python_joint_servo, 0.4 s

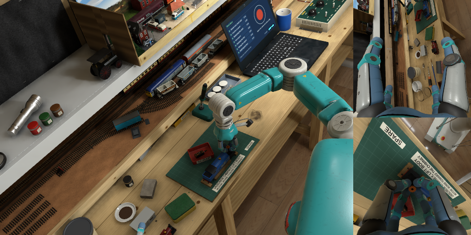R joints 66 69 -56 111 -90 94 163, 435 -300 69, 0 0 -100, 30 95 0, 11, tips 0 -12 123, 12 0 123, 0 13 123, -12 0 123. L joints 51 70 0 107 -68 81 -125, 446 269 347, 39 -76 -52, -91 -24 -34, 126, tips 0 73 123, 73 0 123, 0 -73 123, -73 0 123. Torso joints 441. Base. Camera 84 495 1090, 41 -60 -68, -90 -38 -20
right.servo_j([1.148, 1.197, -0.973, 1.929, -1.575, 1.638, 2.841])
right.gripper.move(0.011)
right.move_thumb(0.000, -0.012, 0.123)
right.move_index(0.012, 0.000, 0.123)
right.move_middle(0.000, 0.013, 0.123)
right.move_ring(-0.012, 0.000, 0.123)
left.servo_j([0.893, 1.218, 0.006, 1.872, -1.184, 1.407, -2.189])
left.gripper.move(0.126)
left.move_thumb(0.000, 0.073, 0.123)
left.move_index(0.073, 0.000, 0.123)
left.move_middle(0.000, -0.073, 0.123)
left.move_ring(-0.073, 0.000, 0.123)
torso.move(0.441)
base.move(0.000, 0.000, 0.000)

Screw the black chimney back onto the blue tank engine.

right.servo_j([1.174, 1.204, -0.995, 1.925, -1.557, 1.633, 2.096])
right.gripper.move(0.018)
right.move_thumb(0.000, -0.015, 0.123)
right.move_index(0.015, 0.000, 0.123)
right.move_middle(0.000, 0.015, 0.123)
right.move_ring(-0.016, 0.000, 0.123)
left.servo_j([0.898, 1.219, 0.005, 1.870, -1.183, 1.408, -2.188])
torso.move(0.440)
